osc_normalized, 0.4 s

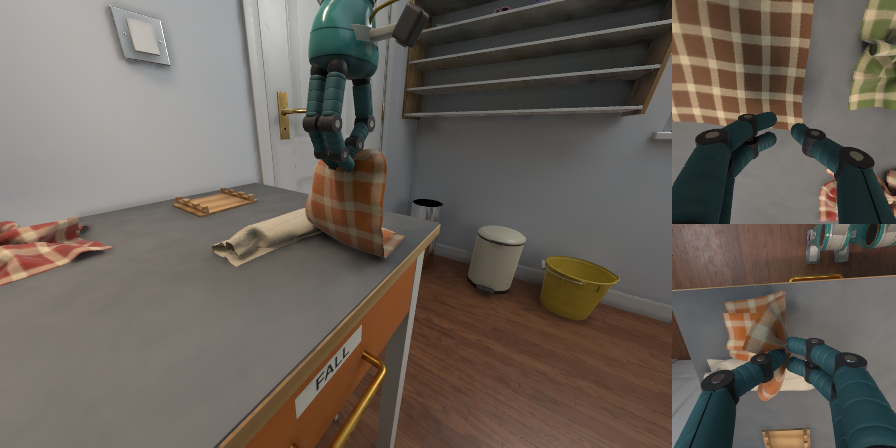R 335 -316 314, 0 -1 -100, 0 100 -1, 0, tips 0 -6 142, 12 9 145, -12 9 145. L 511 197 272, 1 0 -100, 100 0 1, 14, tips 0 16 145, 12 -15 146, -12 -15 147. Base. Head -52 22. Camera 157 -73 349, 58 -73 -38, -78 -62 0

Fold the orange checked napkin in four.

[-0.002, 0.039, -0.197, 0.000, 0.000, 0.000, 1.00, 0.000, 0.000, 0.000, 0.000, 0.000, 0.000, 0.000, 0.000, 0.000, 0.000, 0.000, 0.000, 0.000, 0.000, 0.000, 0.78, 0.000, 0.000, 0.000, 0.000, 0.000, 0.000, 0.000, 0.000, 0.000, 0.000, 0.000, 0.000, 0.000, 0.000]
